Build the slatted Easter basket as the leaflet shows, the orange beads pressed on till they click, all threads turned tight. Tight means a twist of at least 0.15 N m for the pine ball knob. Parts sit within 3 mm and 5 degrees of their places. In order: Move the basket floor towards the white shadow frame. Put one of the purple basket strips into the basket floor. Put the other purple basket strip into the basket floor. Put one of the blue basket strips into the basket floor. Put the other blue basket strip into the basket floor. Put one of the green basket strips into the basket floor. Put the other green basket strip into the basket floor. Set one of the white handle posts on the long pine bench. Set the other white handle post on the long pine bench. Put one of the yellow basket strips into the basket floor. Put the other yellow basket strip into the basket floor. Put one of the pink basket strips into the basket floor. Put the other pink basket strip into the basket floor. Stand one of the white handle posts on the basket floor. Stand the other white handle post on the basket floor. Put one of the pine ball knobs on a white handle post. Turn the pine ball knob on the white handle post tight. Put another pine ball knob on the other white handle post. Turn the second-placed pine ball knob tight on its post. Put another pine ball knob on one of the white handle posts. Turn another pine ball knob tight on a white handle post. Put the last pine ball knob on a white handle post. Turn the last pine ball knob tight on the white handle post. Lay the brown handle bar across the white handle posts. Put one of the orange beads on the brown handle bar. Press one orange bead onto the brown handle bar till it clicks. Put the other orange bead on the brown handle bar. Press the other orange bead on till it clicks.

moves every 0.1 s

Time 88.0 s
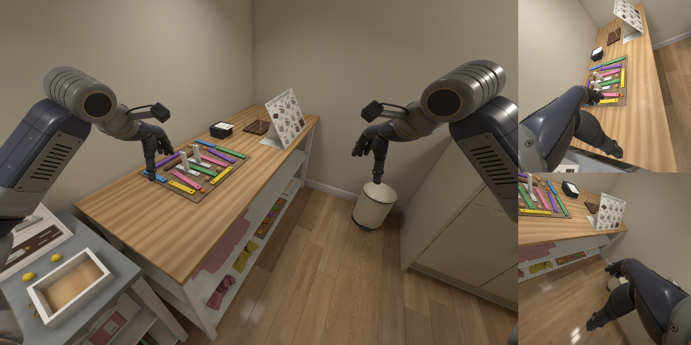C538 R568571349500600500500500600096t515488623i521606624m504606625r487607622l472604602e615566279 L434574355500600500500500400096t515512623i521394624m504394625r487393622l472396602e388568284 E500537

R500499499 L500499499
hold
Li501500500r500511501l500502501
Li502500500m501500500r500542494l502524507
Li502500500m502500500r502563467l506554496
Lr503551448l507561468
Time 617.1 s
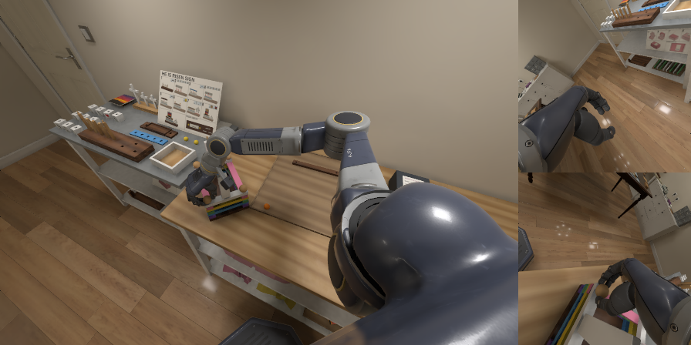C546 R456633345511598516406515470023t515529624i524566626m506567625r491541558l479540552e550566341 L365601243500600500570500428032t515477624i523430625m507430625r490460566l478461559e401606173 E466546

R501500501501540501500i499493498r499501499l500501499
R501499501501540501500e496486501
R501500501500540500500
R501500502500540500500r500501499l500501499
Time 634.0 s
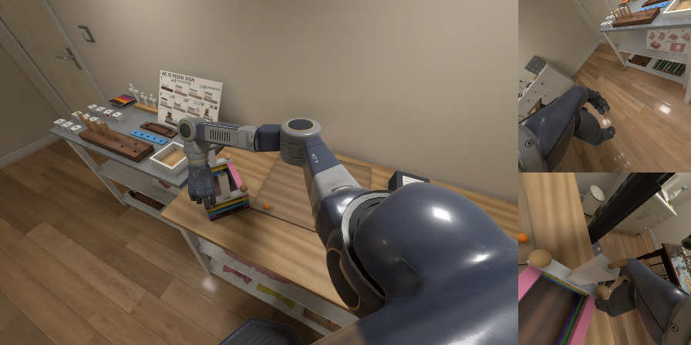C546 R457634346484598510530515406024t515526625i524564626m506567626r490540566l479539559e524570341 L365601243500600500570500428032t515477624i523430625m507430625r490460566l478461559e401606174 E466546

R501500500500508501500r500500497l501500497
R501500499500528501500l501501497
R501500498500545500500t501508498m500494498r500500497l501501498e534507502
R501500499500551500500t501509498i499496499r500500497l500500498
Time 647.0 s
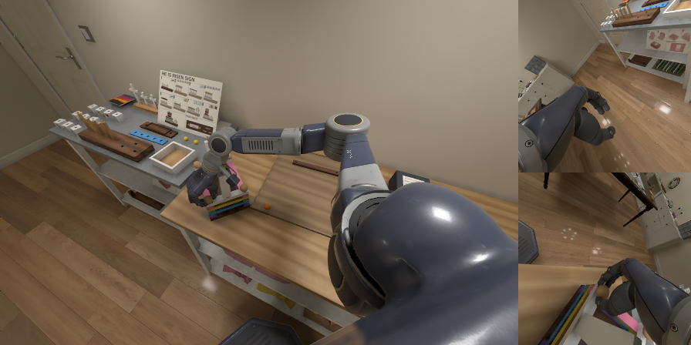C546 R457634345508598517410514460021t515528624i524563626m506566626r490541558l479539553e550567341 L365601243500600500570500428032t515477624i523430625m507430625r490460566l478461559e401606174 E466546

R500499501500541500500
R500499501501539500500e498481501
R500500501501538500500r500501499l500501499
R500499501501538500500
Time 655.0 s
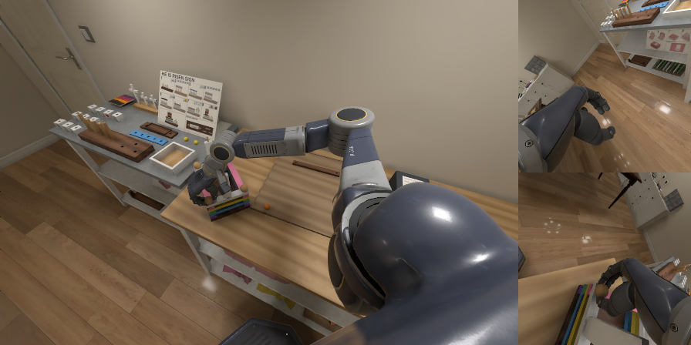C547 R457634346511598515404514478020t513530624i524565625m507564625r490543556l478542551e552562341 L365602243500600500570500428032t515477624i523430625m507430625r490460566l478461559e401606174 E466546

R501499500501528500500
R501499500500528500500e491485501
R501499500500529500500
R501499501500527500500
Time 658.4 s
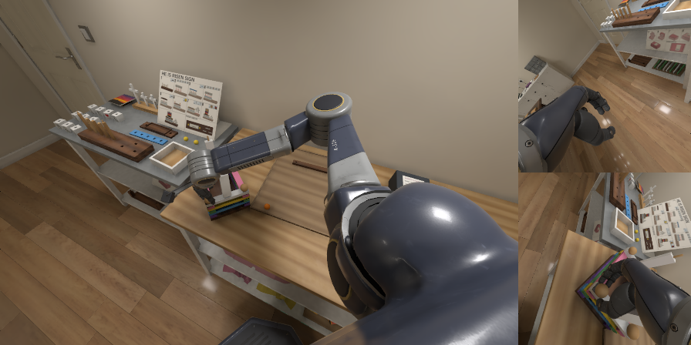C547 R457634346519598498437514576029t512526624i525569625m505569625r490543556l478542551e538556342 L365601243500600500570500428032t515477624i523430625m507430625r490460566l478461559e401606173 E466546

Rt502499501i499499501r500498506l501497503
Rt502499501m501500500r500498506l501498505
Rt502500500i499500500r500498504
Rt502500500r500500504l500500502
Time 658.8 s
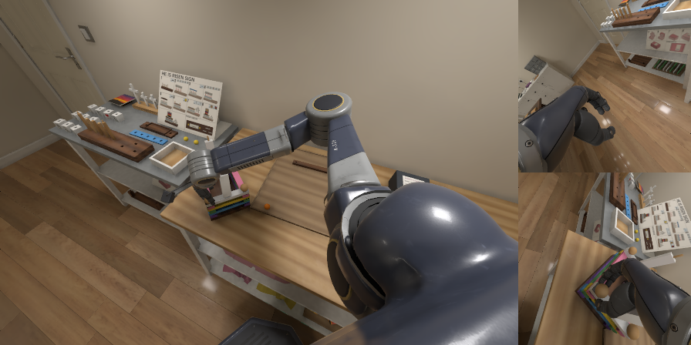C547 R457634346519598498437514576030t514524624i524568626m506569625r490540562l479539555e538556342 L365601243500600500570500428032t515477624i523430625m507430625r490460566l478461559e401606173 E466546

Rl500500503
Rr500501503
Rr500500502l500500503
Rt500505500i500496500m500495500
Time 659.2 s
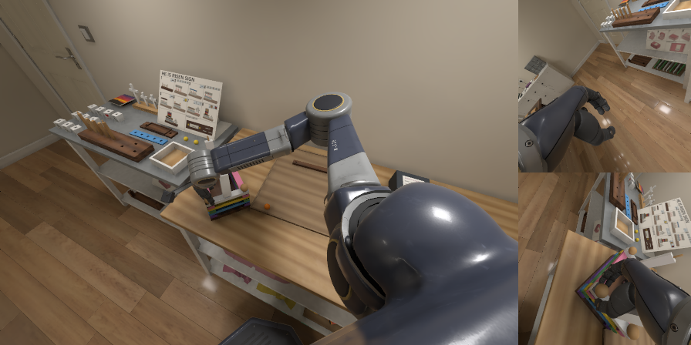C547 R457634346519598498437514576030t515524624i524569625m506569625r490541565l478539558e538556342 L365601243500600500570500428032t515477624i523430625m507430625r490460566l478461559e401606173 E466546

hold
R500499499i500496500m500494500
Rt500501500i500499500m500498499
R501500499500501500500t501507498i500497499m500496498r500500499
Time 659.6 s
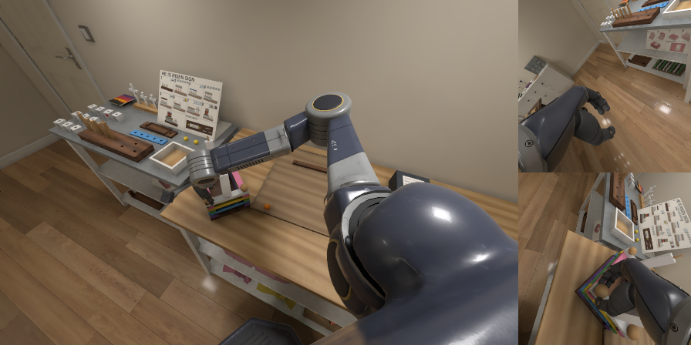C547 R457634346519598498437514576024t515527625i524566625m506566626r490540566l478539559e538556342 L365601243500600500570500428032t515477624i523430625m507430625r490460566l478461559e401606173 E466546

Rt501513496i499495498m500494497r500500497l501500497
Rt502516495i499493498m500492497
Rr500500497
R501499499500501500500i499492498m499492497r500500497l501501498
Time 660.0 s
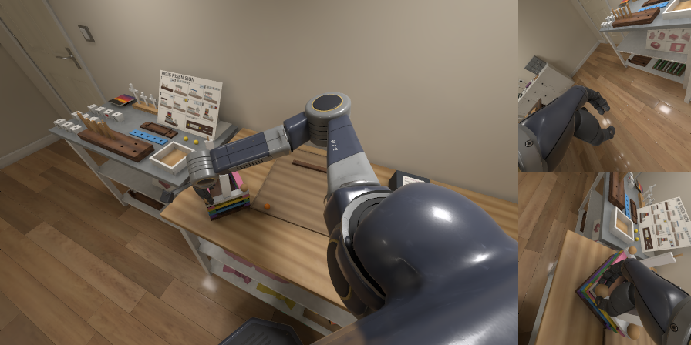C547 R457634346519598498438514577022t515529624i524566625m507566625r490540563l479539556e538557342 L365601243500600500570500428032t515477624i523430625m507430625r490460566l478461559e401606173 E466546

R501499499500505500500l501501498
R500499499500506500500r500500497l500501498
hold
R501499499500501500500t503514496m500491497r500501497l500500498
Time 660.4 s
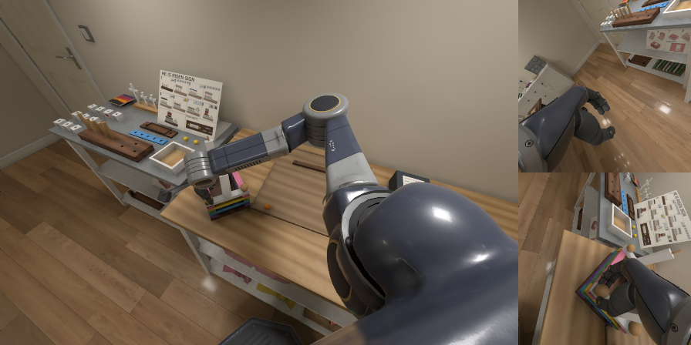C547 R457634346519598496442514580022t514529624i524566625m506566625r490540559l479540554e537557342 L365601243500600500570500428032t515477624i523430625m507430625r490460566l478461559e401606173 E466546

hold
Rr500501498l500501498
Rt504521493i498489497m500488495r499501499
Rt506532487i497484494m499483492r499501499
R501499499500503500500i497483494m499482492
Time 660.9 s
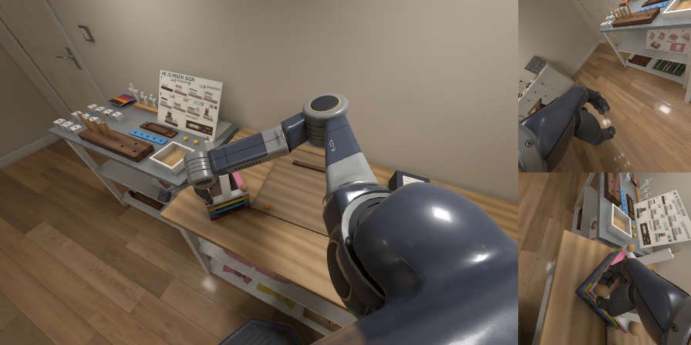C547 R456634346519598496443514581021t514530624i523566625m506566625r490542557l478541552e537557342 L365601243500600500570500428032t515477624i523430625m507430625r490460566l478461559e401606173 E466546

R501499499501510499500t506533486r500501499l500500499
R501499500502516499500e485499500
R502499500502518499500t508532486r500501499
R502499500501516499500
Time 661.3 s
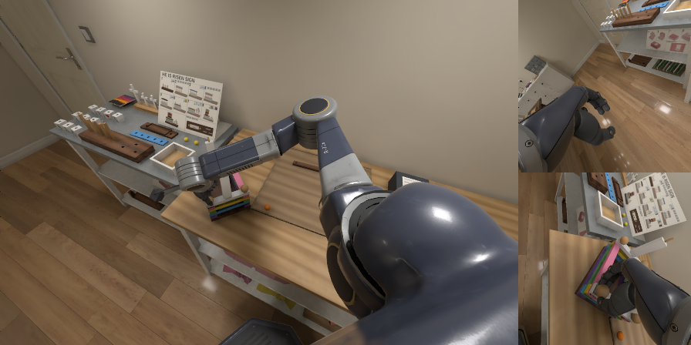C547 R456635346519598494462513592020t511530624i523564625m506567625r490543556l478541551e532558342 L365602243500600500570500428032t515477624i523430625m507430625r490460566l478461559e402606173 E466546

R502499500500509499500
hold
Rt512533486i498486495m499480492
hold
Rt508521493i499492497m499488495
Rt501504499i499499499m499498499
Rt500499500i499501500m499501500
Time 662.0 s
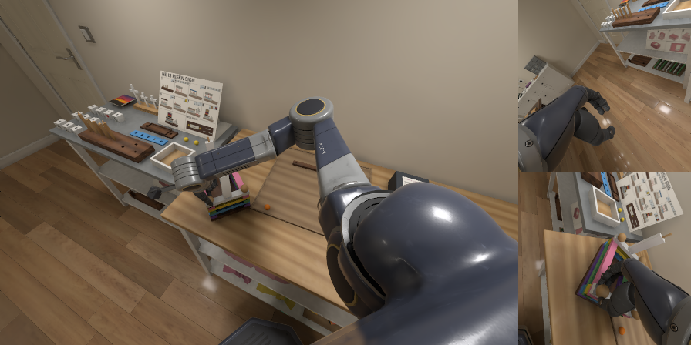C547 R456635346519598493466513593021t510530624i524564624m507568625r490543556l478541551e530559342 L365602243500600500570500428032t515477624i523430625m507430625r490460566l478461559e402607173 E466546

Rt500497500i499502500m500502500
Rt500497500i500503500m500503500
Ri500502500
hold
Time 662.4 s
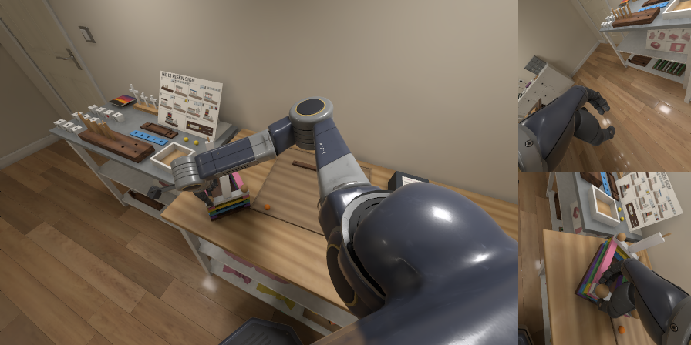C547 R456635346519598493467513593029t510526624i524568625m506571626r490543556l478541551e530559342 L365602243500600500570500428032t515477624i523430625m507430625r490460566l478461559e402607173 E466546

Rt500499500m500499500
R501499499m500498500
Ri499500500
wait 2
R502494500t500499500i500501500m500501500
R502487500
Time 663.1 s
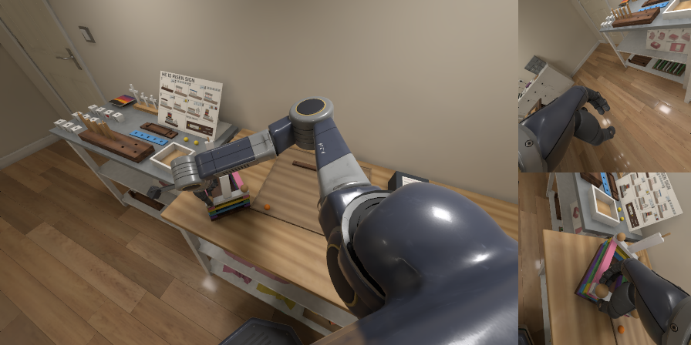C547 R457634346519598493467513593029t510526624i523569625m506570626r490543556l478541551e530558342 L365602243500600500570500428032t515477624i523430625m507430625r490460566l478461559e402607173 E466546

R501478499e501486499
R501470499t502498500i500499500r500499502l500499501
R501465500t503498500r500497503l501497503
R502464500t504499501i500500501r500498506l501498505
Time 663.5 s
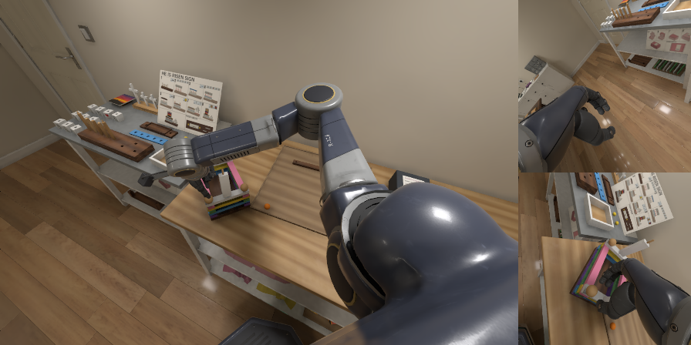C547 R456621346519598493467513593031t511524624i523569625m506571626r490541557l478540552e531551342 L365601243500600500570500428032t515477624i523430625m507430625r490460566l478461559e401606173 E466546

R507465503500501500500t503500501r500499504e506480497
R514466507500503500500
R526469514501505501500t502500500i500501500m500499500r500500502l500501503
R536472520501507502500r500500502l500500504
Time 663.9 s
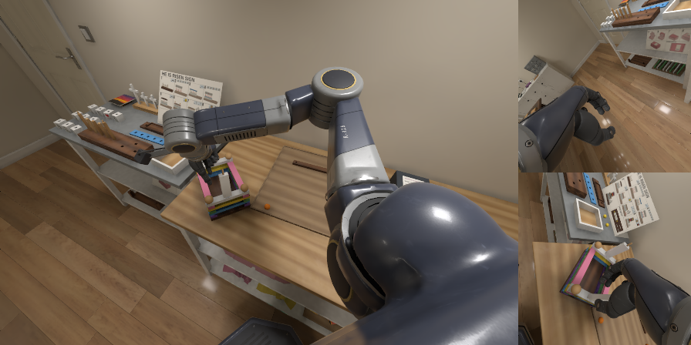C546 R463606349518598493471512595032t514524625i523570626m506571626r490540562l478539556e539543341 L365601243500600500570500428032t515477624i523430625m507430625r490460566l478461559e401606173 E466546

R544475524500508502500r500500502e544503496
R548478526501508502500r500500502e546514495
R550484528501509502500r500500502e546516492
R550490529501510502500r500500502
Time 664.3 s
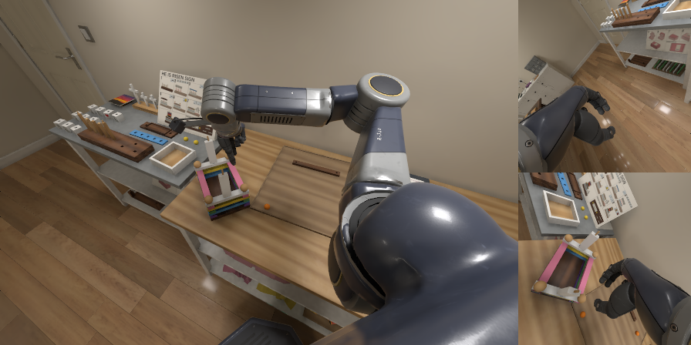C547 R479597359514599493481510598032t515523624i523570626m506570626r490540564l478539560e559546338 L365601243500600500570500428032t515477624i523430625m507430625r490460566l478461559e401606173 E466546

R551494529501510502500
R551496528502510502500e539504482
R552496529502510502500e536502480
R552498529502510502500e532504480
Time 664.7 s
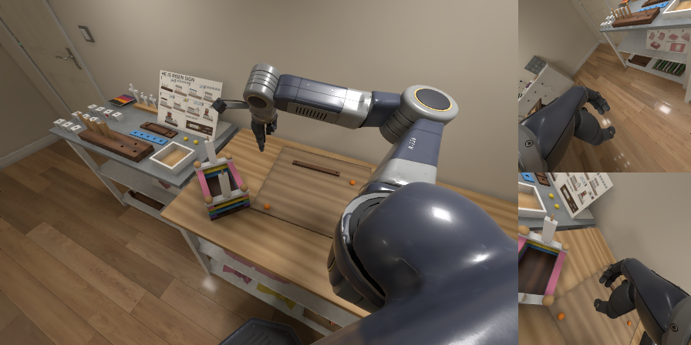C547 R501595372510599493496508600032t515523624i523570626m506570626r490540566l478539560e576549330 L365601243500600500570500428032t515477624i523430625m507430625r490460566l478461559e401606173 E466546

R551500528502509502500e527505481
R551501528502509502500e524508482
R552502529502510502500e521509483
R551503528503510502500e518507484
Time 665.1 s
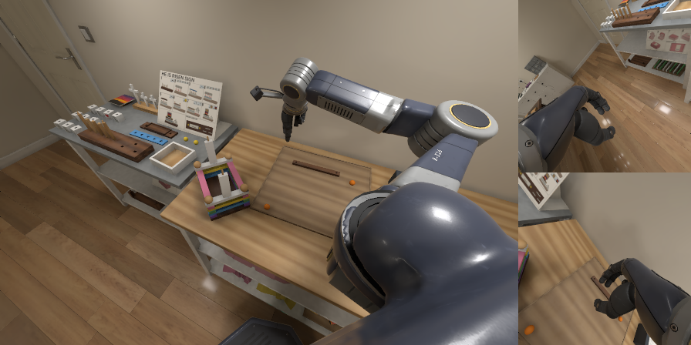C547 R527595387505600494512505599032t515523624i523570626m506570626r490540566l478539560e588552321 L365601243500600500570500428032t515477624i523430625m507430625r490460566l478461559e401606173 E466546

R548508526503509501500e514509487
R544515524502508501500e510513491
R536528520502507501500e507519494
R530540516502506501500e505522495
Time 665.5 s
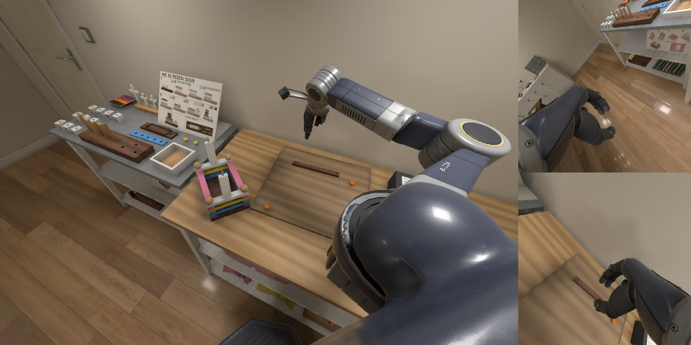C546 R544602397502600496523503597032t515523624i523570626m506570626r490540566l478539560e593559317 L365602243500600500570500428032t515477624i523430625m507430625r490460566l478461559e401606173 E466546

R525548513502505501500e503525496
R524550513502505500500e501527497
R523551512502505500500e498527499
R522551511501504501500e497527498
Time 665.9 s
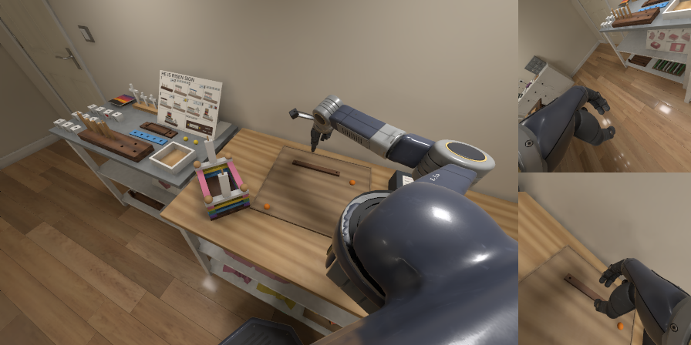C547 R556625404501600498532502595032t515523624i523570626m506570626r490540566l478539560e593569315 L365601243500600500570500428032t515477624i523430625m507430625r490460566l478461559e400606173 E466546

R521550511501504501500e495526499
R519548510502504500500e493526500
R514540508502503500500e493521500
R509529505e494514501
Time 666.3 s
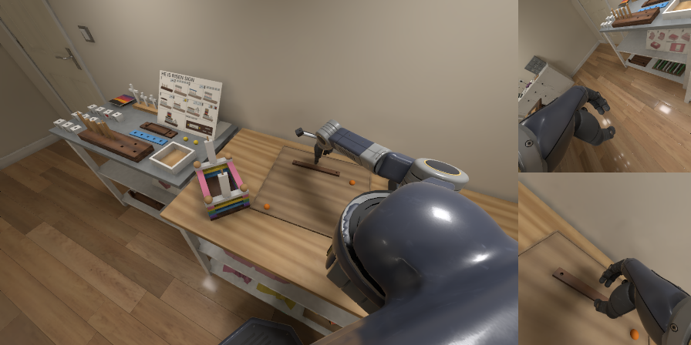C547 R565646409500600499537501593032t515523624i523570626m506570626r490540566l478539560e591580315 L365601243500600500570500428032t515477624i523430625m507430625r490460566l478461559e401606173 E466546

R504517502501501500500
R501508499
R500502499
hold
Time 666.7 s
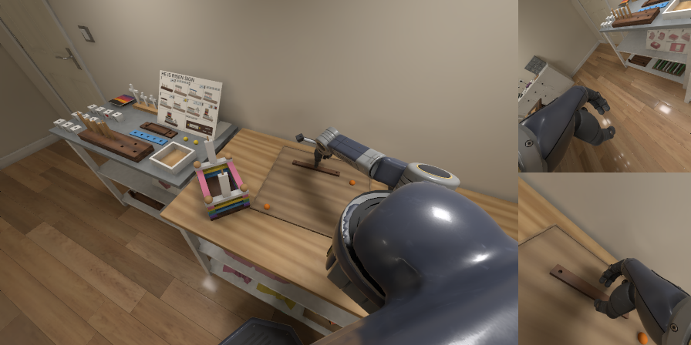C547 R566651410500600500537500593032t515523624i523570626m506570626r490540566l478539560e590582315 L365601243500600500570500428032t515477624i523430625m507430625r490460566l478461559e401606173 E466546

hold
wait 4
R499499498
hold
hold
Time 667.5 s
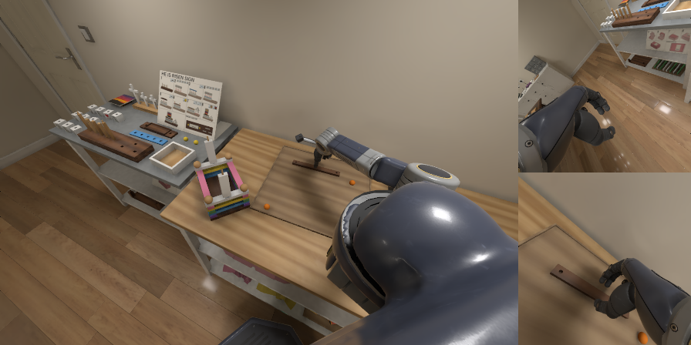C547 R565651409500600500538500593032t515523624i523570626m506570626r490540566l478539560e590582315 L365601243500600500570500428032t515477624i523430625m507430625r490460566l478461559e401606173 E466546

hold
R500503499
R500507499
R500511499
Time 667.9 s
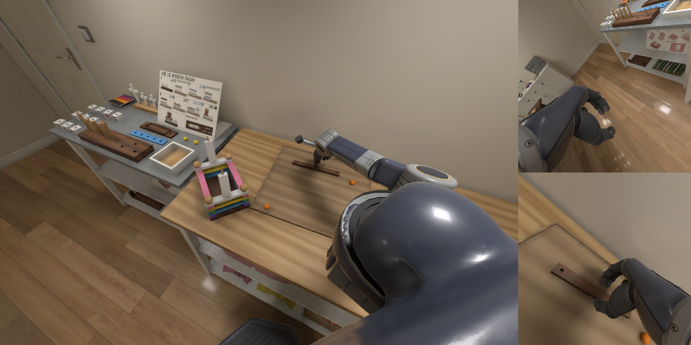C547 R565653409500600500537500593032t515523624i523570626m506570626r490540566l478539560e589583315 L365601243500600500570500428032t515477624i523430625m507430625r490460566l478461559e401606173 E466546

R501512499
R501510499
R500508499
R500506499
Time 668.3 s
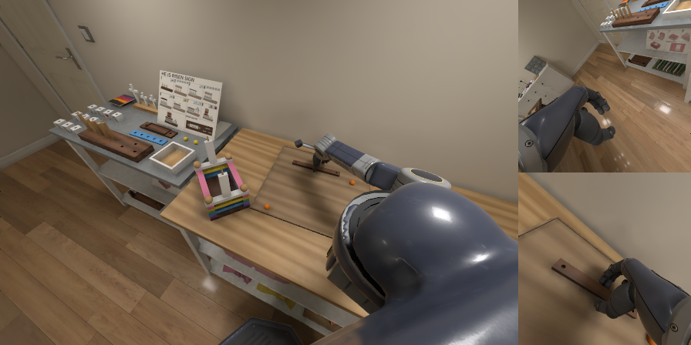C547 R566658409500600500538500593032t515523624i523570626m506570626r490540566l478539560e588586315 L365601243500600500570500428032t515477624i523430625m507430625r490460566l478461559e401606173 E466546

R500503499
hold
R500500499
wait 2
Rt500505500i500494500m500494500
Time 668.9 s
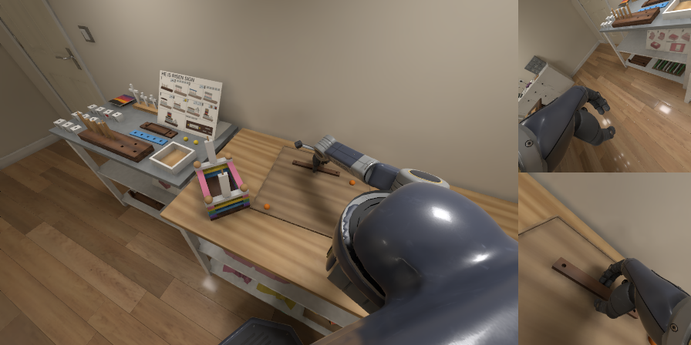C547 R566659409500600500538500593032t515523624i523570626m506570626r490540566l478539560e588587315 L365601243500600500570500428032t515477624i523430625m507430625r490460566l478461559e401606173 E466546

hold
Rt500505500i500494500m500494500
Rt500504500i500494500m500494500
Rt500499500i500493500m500499500
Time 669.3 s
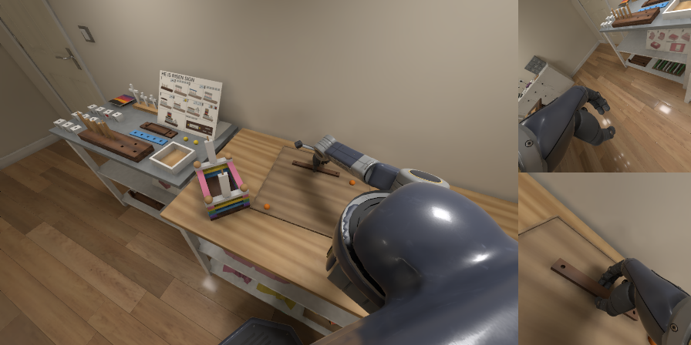C547 R566659410500600500538500593022t515527625i524564626m507564626r490540566l478539560e588587315 L365601243500600500570500428032t515477624i523430625m507430625r490460566l478461559e401606173 E466546

Rt500505499i500497499m500497499
Rt501514496i499495497m499495497r500500498l501500498
Rt502523493i499492497m499491496r500500497
R499496499t502523493i499491497m499490496l501501497
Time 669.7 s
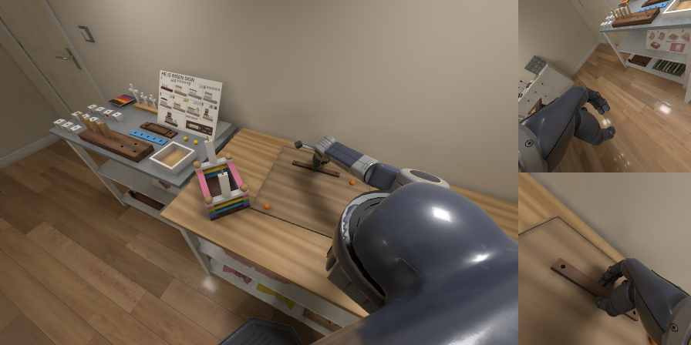C547 R565659409500600500538500593019t515529624i524563626m506563625r490540564l479539558e588587315 L365601243500600500570500428032t515477624i523430625m507430625r490460566l478461559e401606173 E466546

R498491499500499500500i499489497r500500497
R492484497500495500500i498489496r500500497l501500497e505490500
R483476493500489500500m500489495l500500498e508486498
R471472489500481500500r500500497l500500498e509486496
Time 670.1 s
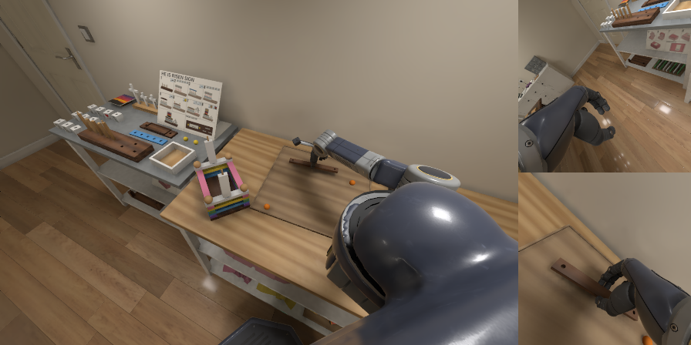C547 R560651408500600500526500597019t515529624i524563625m506563625r490540561l479540555e590583314 L365601243500600500570500428032t515477624i523430625m507430625r490460566l478461559e400606173 E466546

R460470485500474500500l500500498e509485496
R454470483500471500500e507483499
R453471483500470500500m499490496r500501498l500501498
R452471483500470500500
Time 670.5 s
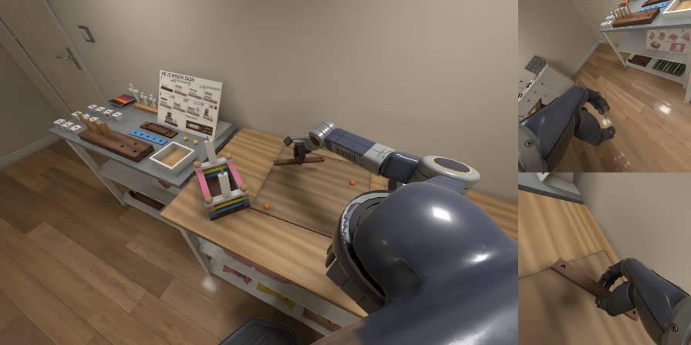C547 R540638401501600500482500598019t515529624i524562625m506562625r490541558l479540553e593576314 L365601243500600500570500428032t515477624i523430625m507430625r490460566l478461559e401606173 E466546

R452470483499469501500
R452470483499469501500r500501499l500501499e494488510
R452470483500470501500e491488513
R452470483500470500500e487491516
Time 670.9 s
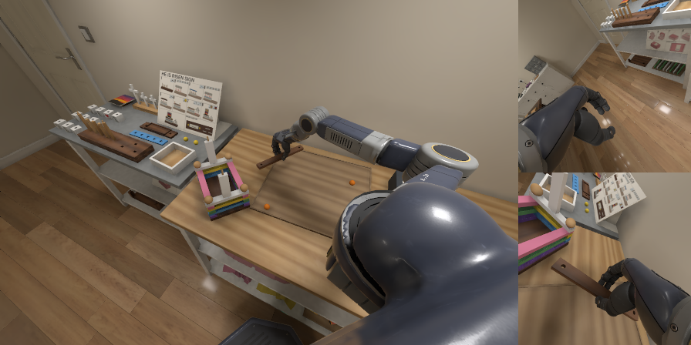C547 R518625394500600500440500580019t515529624i523563625m506562625r490542557l478542552e591571317 L365601243500600500570500428032t515477624i523430625m507430625r490460566l478461559e401606173 E466546

R452471482500469500500r499501499l500500499e483495518
R452471483500469501500e479496520
R453471483499470501500e475495522
R453470483499470500500e470493524
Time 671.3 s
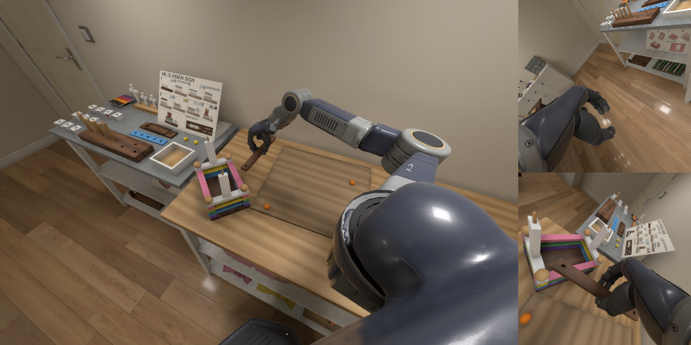C547 R497613386500600500410501544019t515529624i523563625m506562625r490542556l478542551e582568326 L365601243500600500570500428032t515477624i523430625m507430625r490460566l478461559e401606173 E466546

R453470483500470500500e466492524
R453471483500470501500e461491524
R453471483500470501500e456489523
R453471482500470500500
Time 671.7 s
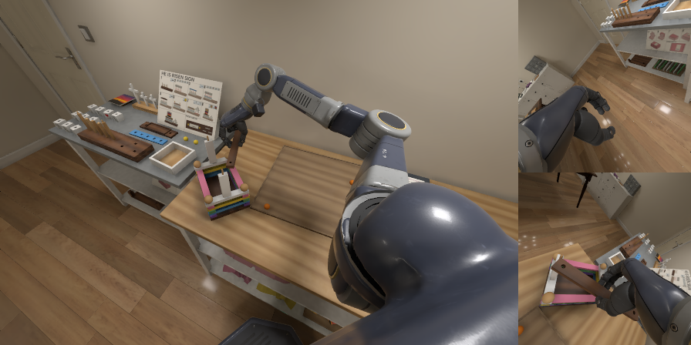C547 R479601380500600500400500505019t515529624i523563625m506562625r490542556l478542551e566563336 L365601243500600500570500428032t515477624i523430625m507430625r490460566l478461559e401606173 E466546

R453471482500470500500
R459478484500473500500
R468491488500479500500
R479503492500486500500e470497503
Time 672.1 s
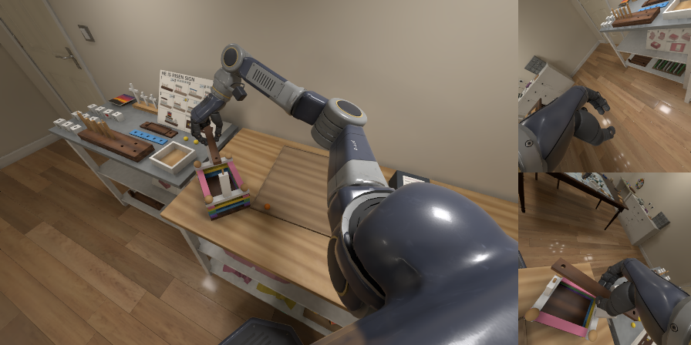C547 R460593373500600500407500463019t515529624i523563625m506562625r490542556l478542551e544560342 L365601243500600500570500428032t515477624i523430625m507430625r490460566l478461559e401606173 E466546

R491513496500493501500
R499515499
R502512499
R501505499
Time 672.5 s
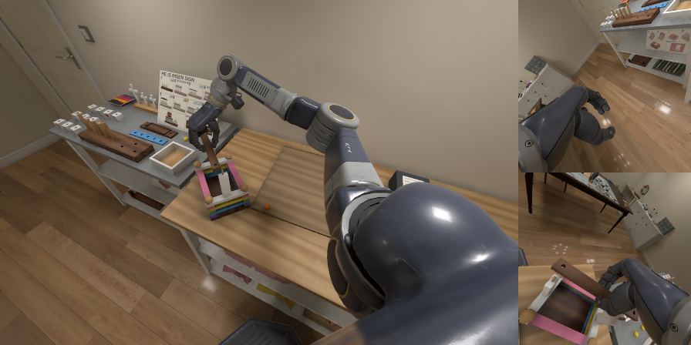C547 R458598372500600500409500459019t515529624i523563625m506562625r490542556l478542551e541562342 L365601243500600500570500428032t515477624i523430625m507430625r490460566l478461559e401606173 E466546

hold
hold
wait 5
R501500499
hold
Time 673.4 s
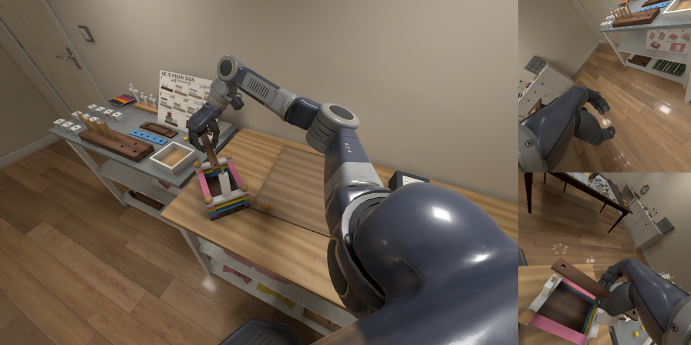C547 R458599372500600500408500460019t515529624i523563625m506562625r490542556l478542551e541563342 L365601243500600500570500428032t515477624i523430625m507430625r490460566l478461559e401606173 E466546

R502501500
hold
hold
hold
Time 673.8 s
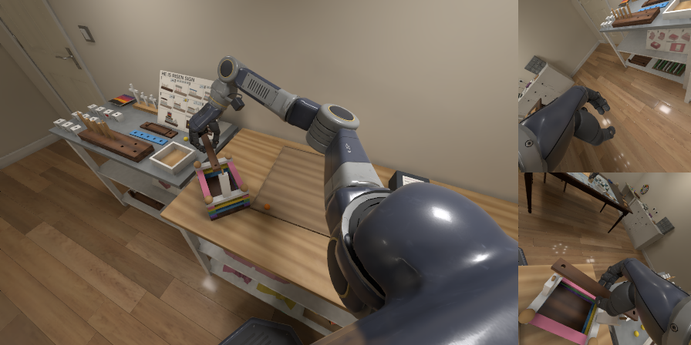C547 R458599373500600500408500460019t515529624i523563625m506562625r490542556l478542551e541563342 L365601243500600500570500428032t515477624i523430625m507430625r490460566l478461559e401606173 E466546

R504500500501499500500
R507501500
R510502501
R510503502500499500500
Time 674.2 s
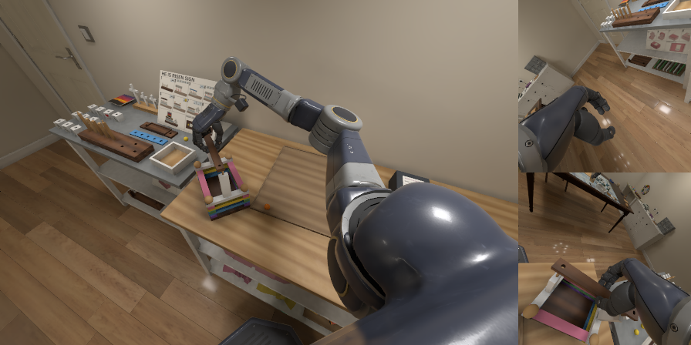C547 R461600373500600500409500459019t515529624i523563625m506562625r490542556l478542551e543563342 L365601243500600500570500428032t515477624i523430625m507430625r490460566l478461559e401606173 E466546

R507505501
R503507500
R502506499
R501504499
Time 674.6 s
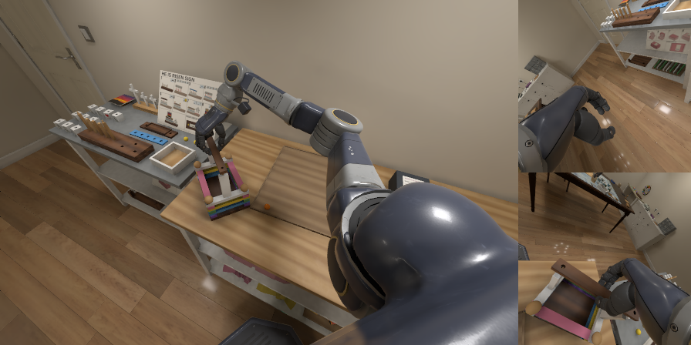C547 R462603374500600500409500458019t515529624i523563625m506562625r490542556l478542551e544565342 L365601243500600500570500428032t515477624i523430625m507430625r490460566l478461559e401606173 E466546

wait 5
R502499500
hold
hold
R501497500
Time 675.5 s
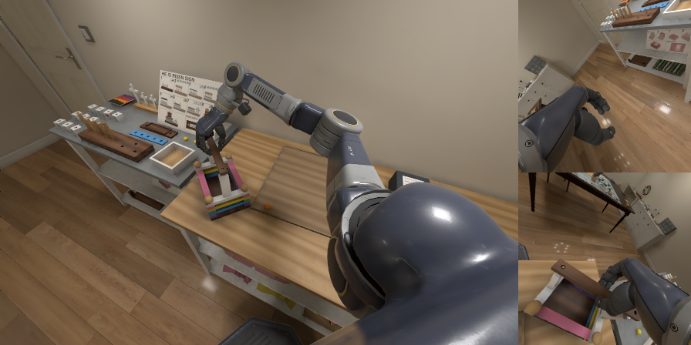C547 R462603374500600500409500458019t515529624i524563625m506563625r490542556l478542551e544565342 L365601243500600500570500428032t515477624i523430625m507430625r490460566l478461559e401606173 E466546

R501494500
R501491499
R501490498
R501491498e500491500
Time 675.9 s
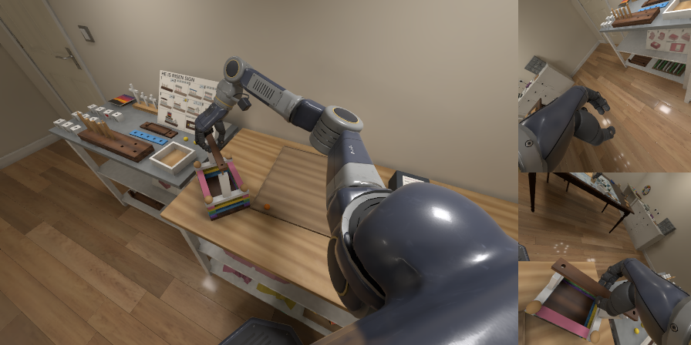C547 R462600374500600500409500458019t515529624i523563625m506562625r490542556l478542551e544564342 L365601243500600500570500428032t515477624i523430625m507430625r490460566l478461559e401606173 E466546

R501493499e499493500
hold
R501498499
hold
hold
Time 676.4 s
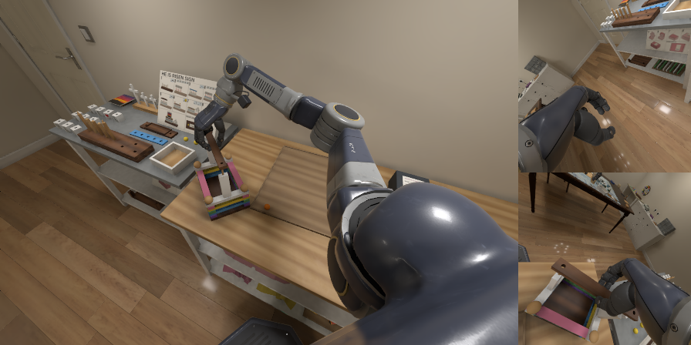C547 R462598374500600500409500458019t515529624i523563625m506562625r490542556l478542551e544562342 L365601243500600500570500428032t515477624i523430625m507430625r490460566l478461559e401606173 E466546

Rt501522493m500491497r500501500
hold
hold
R499499498
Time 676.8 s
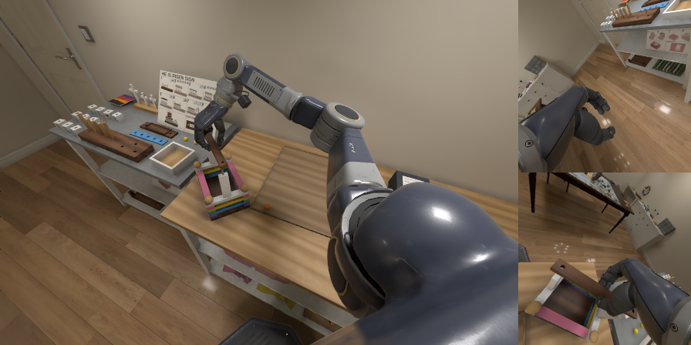C547 R462598374500600500409500458019t514529624i524563625m507563626r490543556l478542551e544562342 L365601243500600500570500428032t515477624i523430625m507430625r490460566l478461559e401606173 E466546

R496499497500500501500
R494500496
R493502495500500501500
R495502496
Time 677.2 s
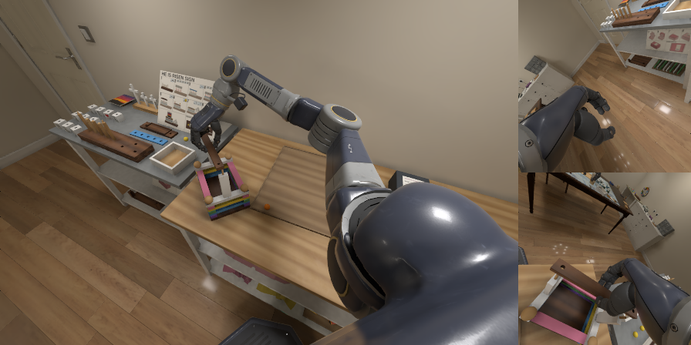C547 R459599372499600500409499458019t514529624i524563625m507563626r490543556l478542551e543563342 L365601243500600500570500428032t515477624i523430625m507430625r490460566l478461559e401606173 E466546

R498502498
hold
Rt503521493m499489496
hold
